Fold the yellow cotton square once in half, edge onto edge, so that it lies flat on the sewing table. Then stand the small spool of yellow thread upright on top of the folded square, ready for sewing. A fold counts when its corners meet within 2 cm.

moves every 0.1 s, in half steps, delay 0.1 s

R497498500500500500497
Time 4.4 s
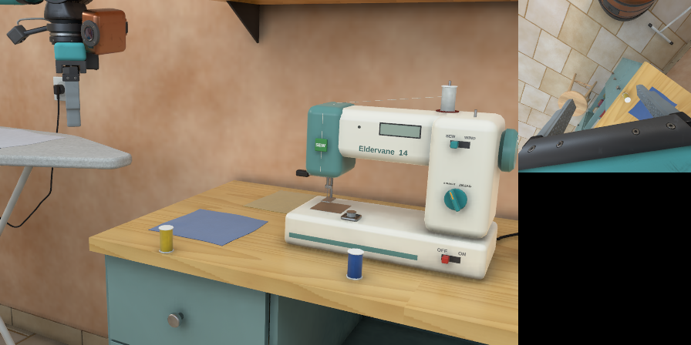C512 R422530502500600500470500596110

R504500511500498500500
R513506525500496500491
R527514549500492500500
R542522573500490500492
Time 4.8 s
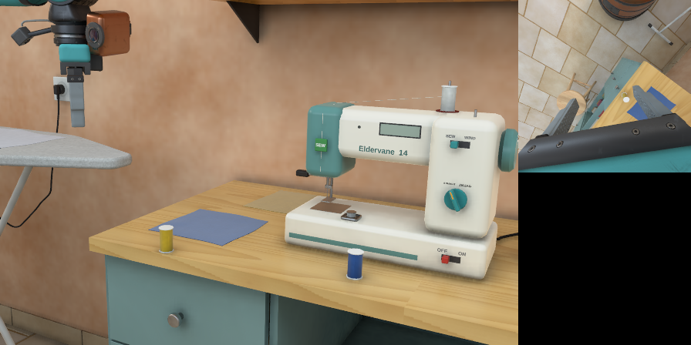C512 R425532506500600500468500595098

R553528592500486500500
R561532601500484500491
R563532605501482498500
R563532605503484500491
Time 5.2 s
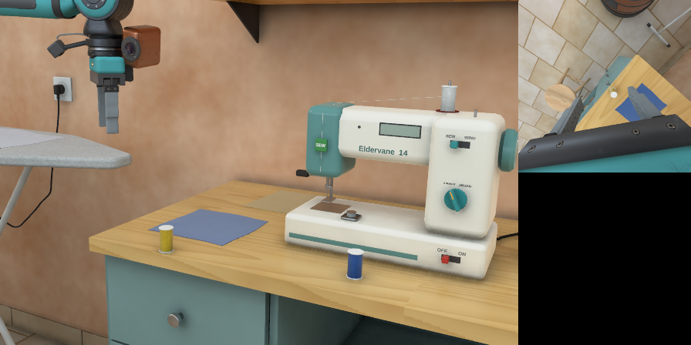C512 R436538523499600500459500591081

R563534605503484500500
R563534605502484501491
R564534606501484498500
R563534605501484498491
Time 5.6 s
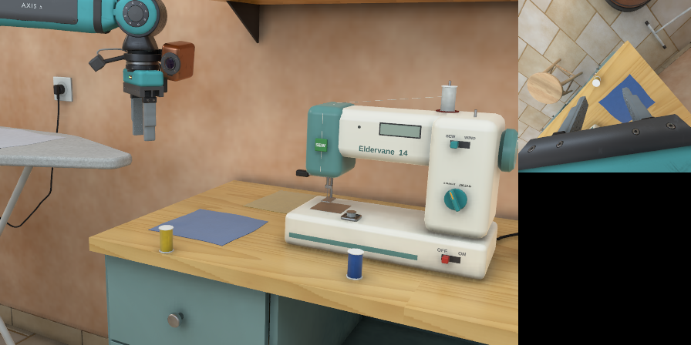C512 R448545542499600500450499587063

R563534605503484500500
R563534605502482501496
R564534606502482501500
R563532605501484498500
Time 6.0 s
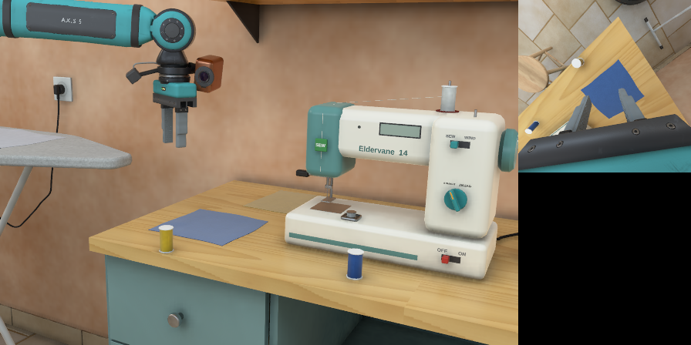C512 R461551561498600500441498580050

R563532605501484498500
R561532604501484498500
R563534605502484501500
R563534605503484500500
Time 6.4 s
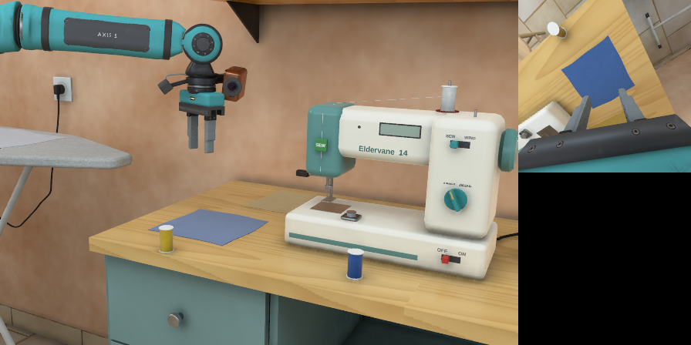C512 R473558581498600501433498574050

R564534603503484500500
R563534605501482498500
R564534603500484500500
R563534605500484500500
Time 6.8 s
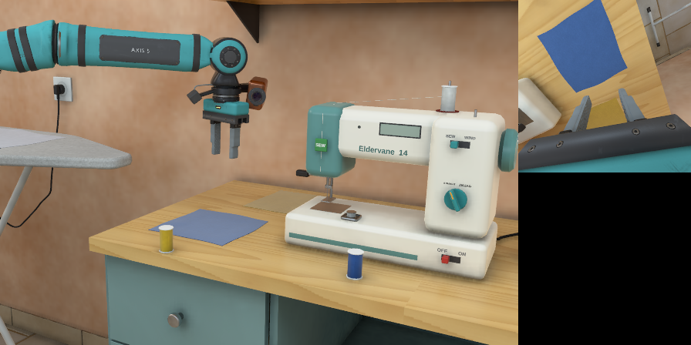C512 R485565600498600501425498566050

R564534603502484501500
R564534603503482500500
R561534601503484500500
R559532597503484500500
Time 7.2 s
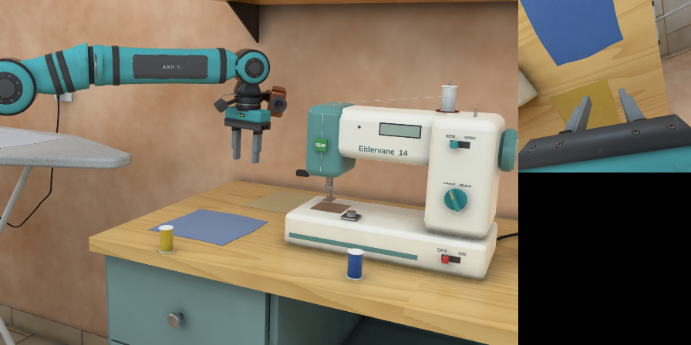C512 R497571619497600501418497558050

R547526583500488500500
R536520561500490500500
R520510536
R510502516
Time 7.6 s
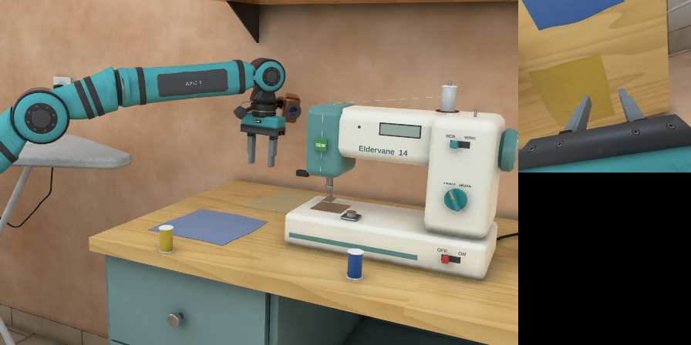C512 R505576632497600501415497552050

R503500505
R500498500
hold
hold
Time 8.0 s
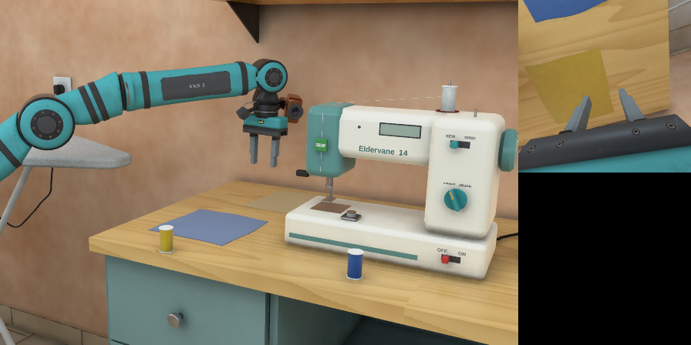C512 R506576632497600501415497552050

hold
hold
R497496498
R495494496
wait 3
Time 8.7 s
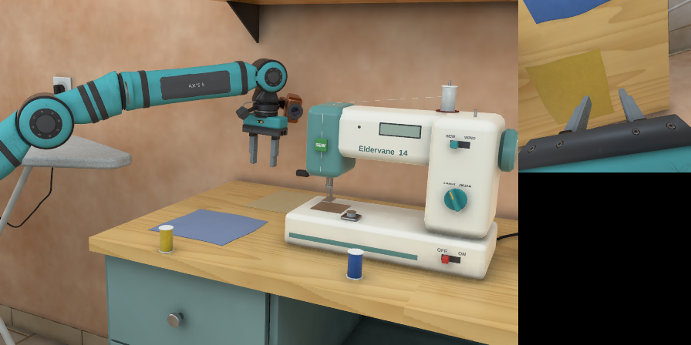C512 R505576632497600501415497552050

R498500499
R499512502500498500500
R502530504
R505558509
R507576513
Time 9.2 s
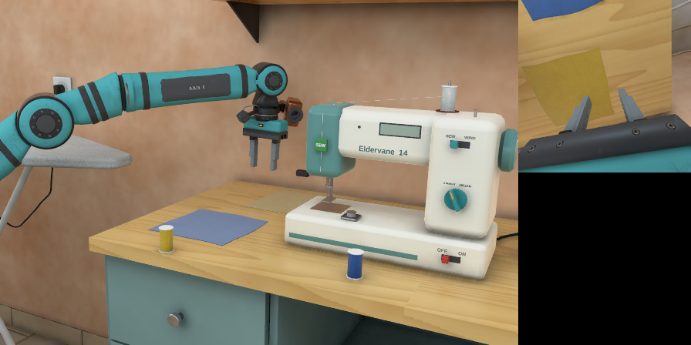C512 R506581633497600501414497551050

R506578512500498500500
R504566511
R502550504
R500540503501500498500
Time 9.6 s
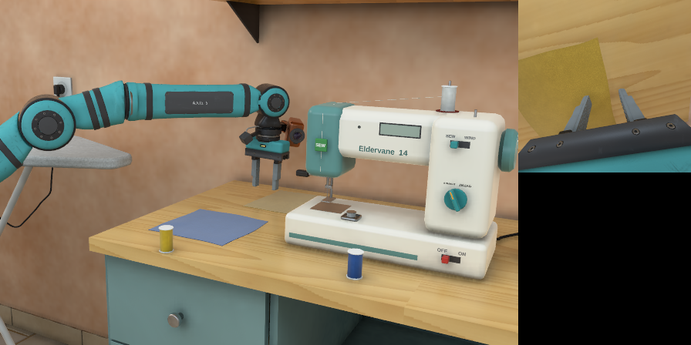C512 R507594635497600501414497550050

R498532499
R498526499
R498516499
hold
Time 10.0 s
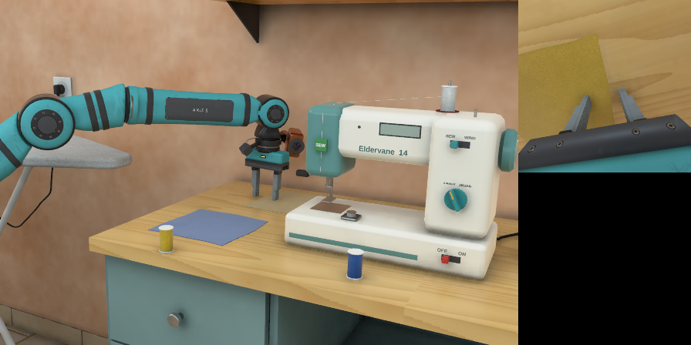C512 R507599635498600501414497551050

hold
R484504508
R465502516502498501500
R445502525
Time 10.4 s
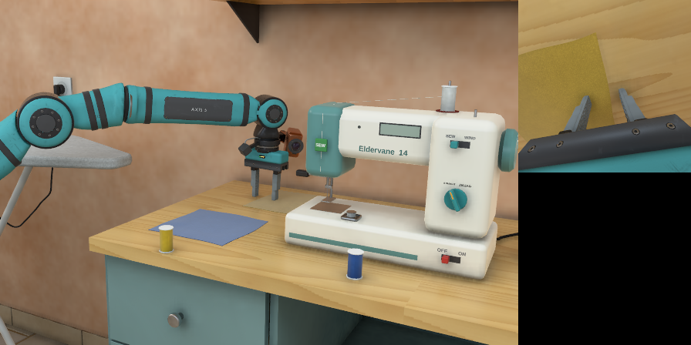C512 R505599636498600501414498550050

R433502531
R427502534500498503500
R426502536
R427502534500496503500
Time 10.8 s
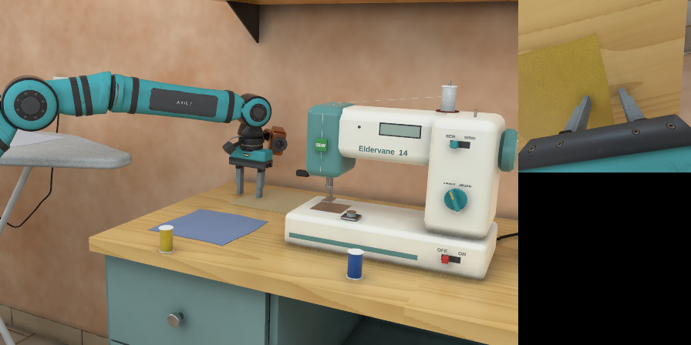C512 R493599642498600501413498549050

R426502536
R427502534
R427504534502498501500
R427502534
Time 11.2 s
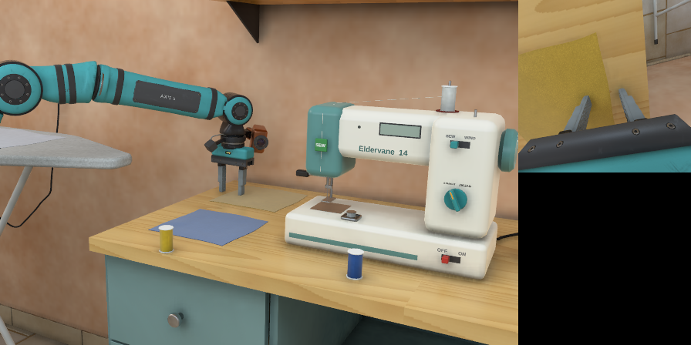C512 R481599648498600501412498548050

R430504531500498500500
R446506524495498491500
R465510516489498479500
R481514508483500469500
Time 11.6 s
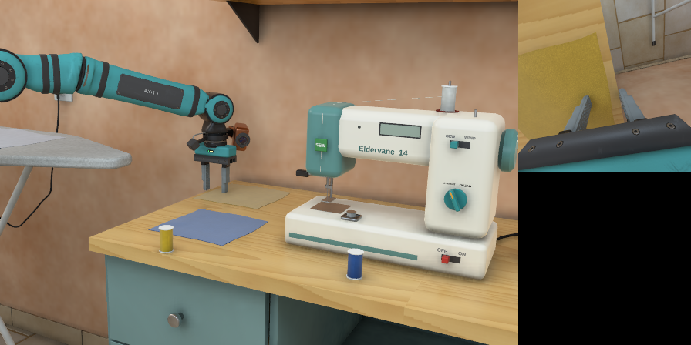C512 R471600653508600496412509547051

R486514505482500465500
R489514504482500465500
R489514504482500465500
R489514504482500465500
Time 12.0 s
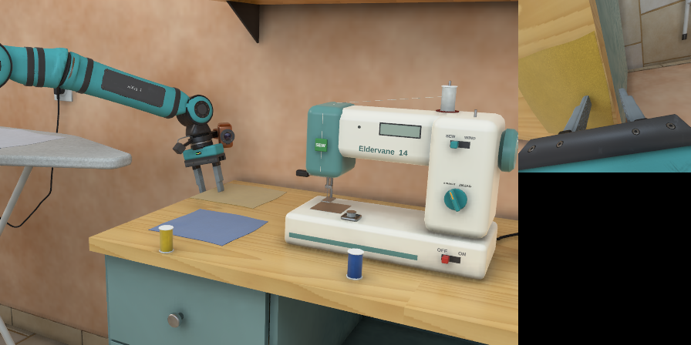C512 R470602654527595485416531545051

R489514504480500464500
R489512504480500464500
R489512504482500465500
R489510504483500466500
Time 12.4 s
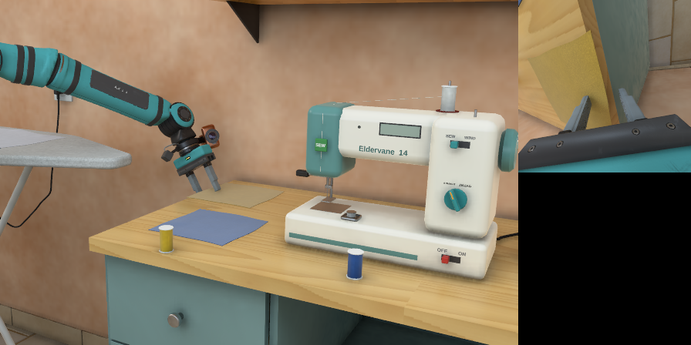C512 R468603655549583474427556539051

R490508503483498469500
R494498501490498480500
R500488497
R510480490
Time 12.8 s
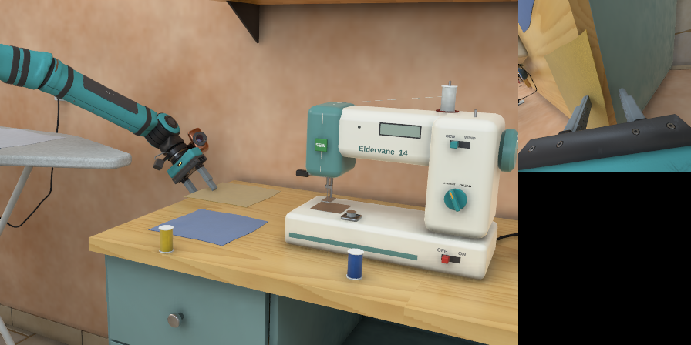C512 R467604655561573468435568534050

R517472488500500500500
R516466490
R508462493
R502460497
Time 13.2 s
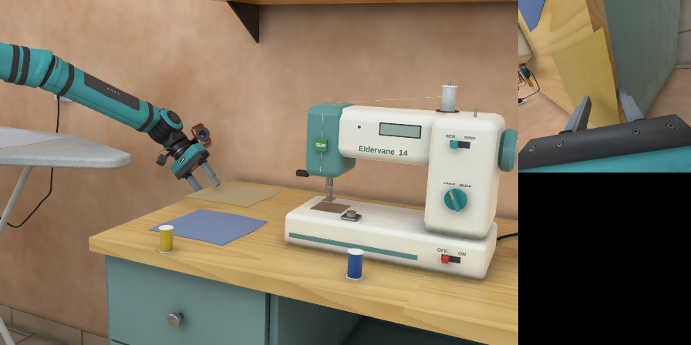C512 R470598654560573468435568534050

R501464498
R501476498
hold
hold
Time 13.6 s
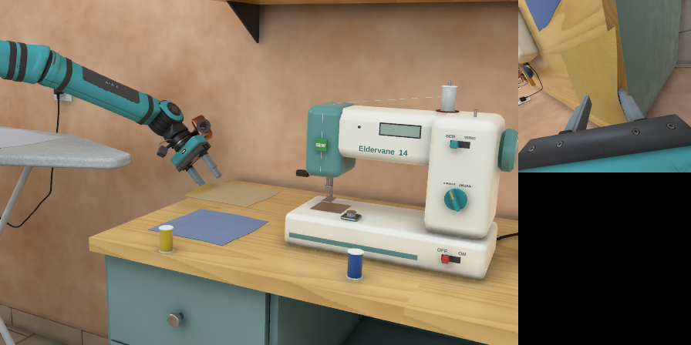C512 R470594654561573468435568534050

R498498499500500500460
R498498499500500500460
R498498499500500500460
R498496499500500500475
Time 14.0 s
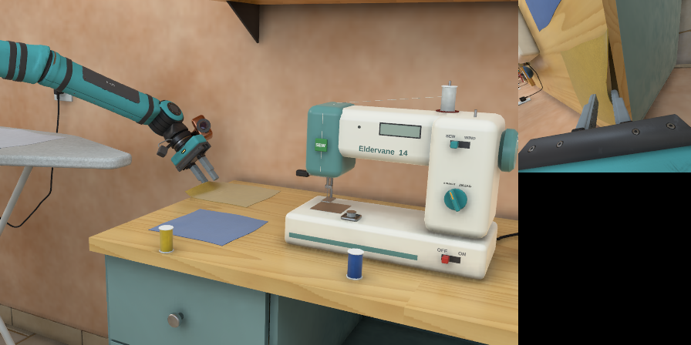C512 R470594654560573468435568534005

hold
hold
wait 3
R506490492505500509500
R516482490512500520500
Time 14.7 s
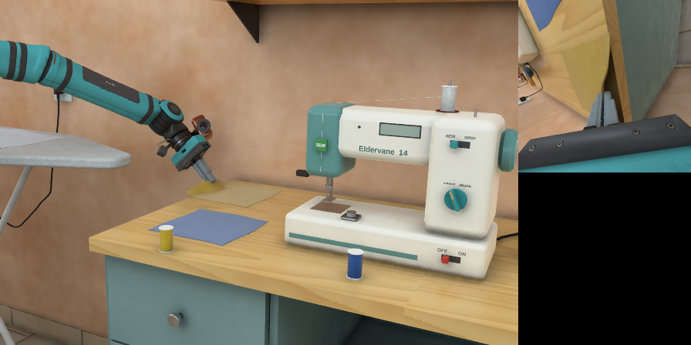C512 R470594654560573468435568533002

R525472484517502531500
R526470483518502535500
R529470482520500536500
R530472481520500536500
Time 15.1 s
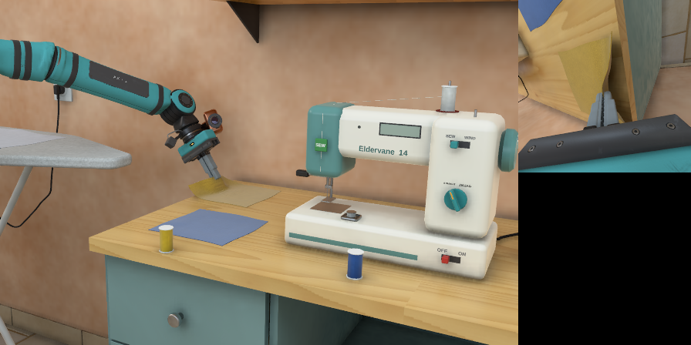C512 R475590651545586475424551540002

R536478480520500536500
R538482477519500538500
R541482476520500536500
R541484476520500536500
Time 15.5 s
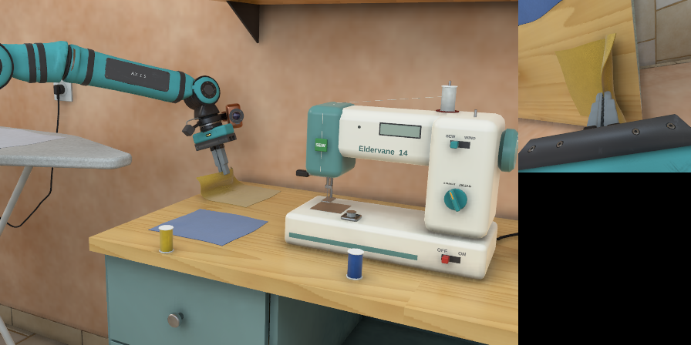C512 R481586648524596487415527545002

R544488473520500536500
R548496471519498538500
R551504471519498538500
R553510471518500535500
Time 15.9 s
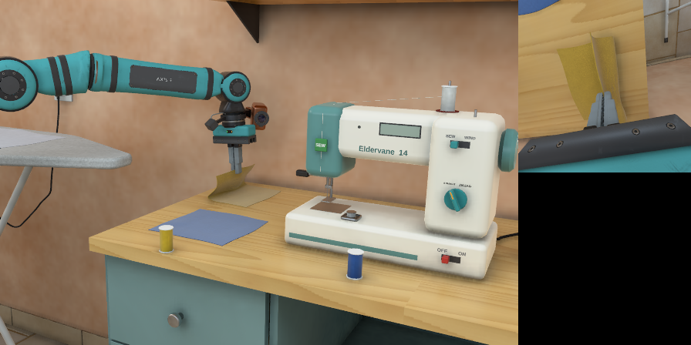C512 R490585643501600500411501546002

R551518471517500534500
R547526473517500531500
R538534477513500525500
R532536479510502520500
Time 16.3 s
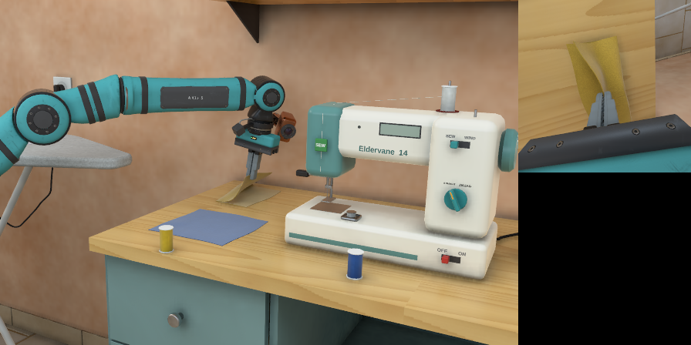C512 R500590638479597512414476545002

R522534484
R516532490502500507500
R507520495
hold
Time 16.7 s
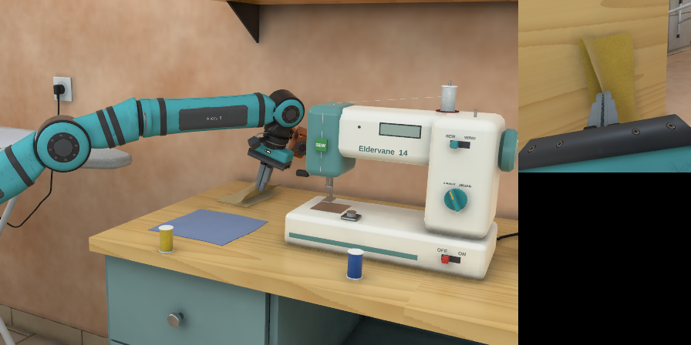C512 R504595636473595514416470544002

hold
hold
hold
hold
hold
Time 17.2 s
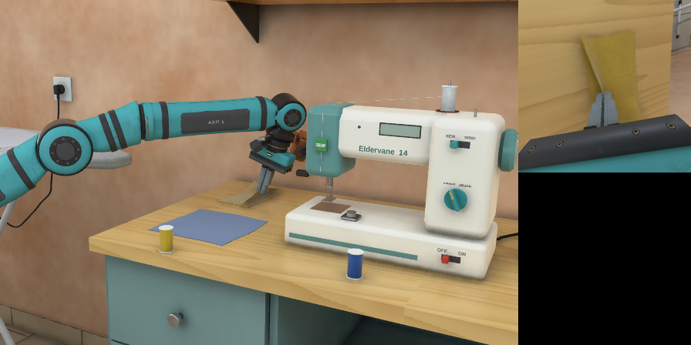C512 R504596636473595514416470544002

R496498502
hold
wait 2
R498496499500500500510
R500494497500500497512
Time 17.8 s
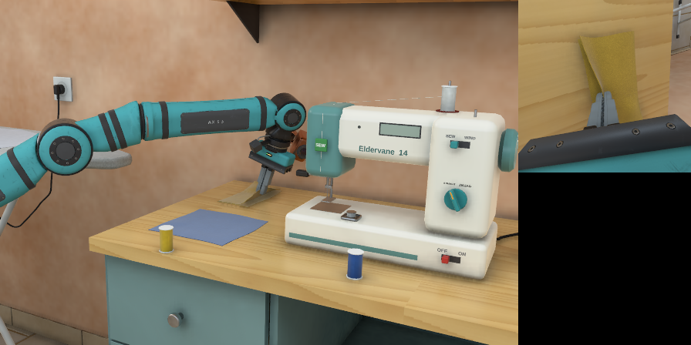C512 R504596636473595514416470544002

R512488491496500492500
R521478486492500484500
R527464488490500474500
R518454499492500465500
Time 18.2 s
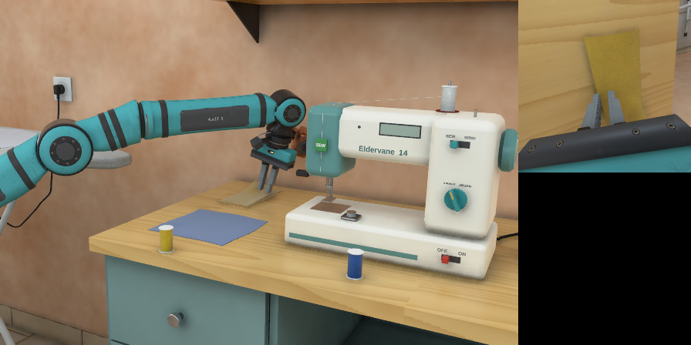C512 R508593634481598510413479545014

R506460522504502465500
R493476545519502469500
R488494561528502474500
R485498567533502475500
